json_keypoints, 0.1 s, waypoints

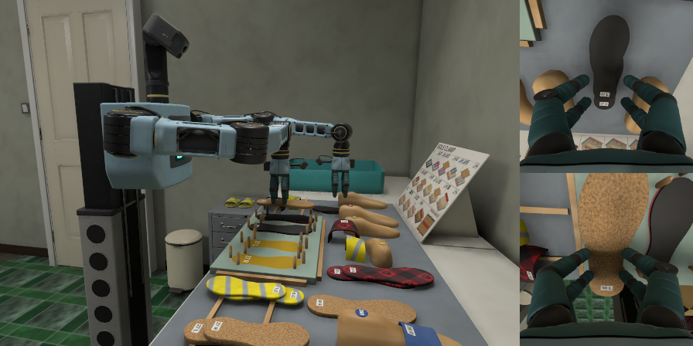R 410 110 100, 1 -1 -100, -8 -100 1, 41, tips 18 -28 130, 19 29 131, -19 26 130, -19 -27 130. L 626 256 91, -1 0 -100, 7 100 0, 45, tips 18 30 131, 19 -30 131, -19 -31 131, -19 30 131. Base. Camera 439 -933 366, -9 98 -17, 100 9 0
{"right": {"points": [408.9, 111.4, 219.9, 412.0, 140.7, 99.7, 407.2, 80.2, 100.2], "thumb": [18.5, -28.1, 130.1], "index": [18.6, 28.7, 130.7], "middle": [-18.6, 26.5, 130.3], "ring": [-18.6, -26.9, 130.3]}, "left": {"points": [626.5, 255.7, 210.9, 628.0, 288.0, 90.9, 623.7, 223.4, 90.9], "thumb": [18.4, 30.5, 130.9], "index": [18.6, -30.5, 130.9], "middle": [-18.6, -30.7, 130.8], "ring": [-18.6, 30.2, 130.9]}, "base": [0.0, 0.0, 0.000]}

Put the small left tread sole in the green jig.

{"right": {"points": [409.7, 109.1, 217.7, 411.9, 132.7, 97.8, 408.3, 87.0, 97.5], "thumb": [18.6, -6.6, 123.6], "index": [18.6, -3.7, 117.8], "middle": [-18.6, -4.1, 117.8], "ring": [-18.6, 3.9, 117.8]}, "left": {"points": [626.3, 256.1, 208.8, 628.6, 288.5, 88.8, 623.6, 223.8, 88.8], "thumb": [18.4, 30.5, 130.8], "index": [18.6, -31.0, 131.1], "middle": [-18.6, -31.0, 130.8], "ring": [-18.6, 30.4, 130.6]}, "base": [0.1, -0.2, 0.001]}
